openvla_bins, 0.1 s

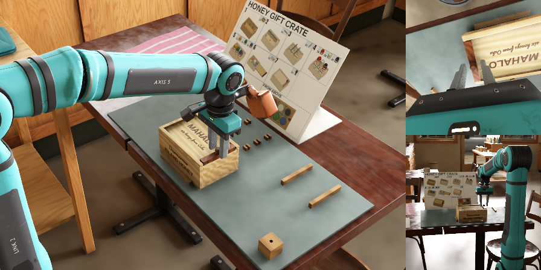R 39 35 1263, -1 78 63, -60 -51 62, 32. Camera 934, 1 -78 -63

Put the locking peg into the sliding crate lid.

129 126 127 128 128 128 108
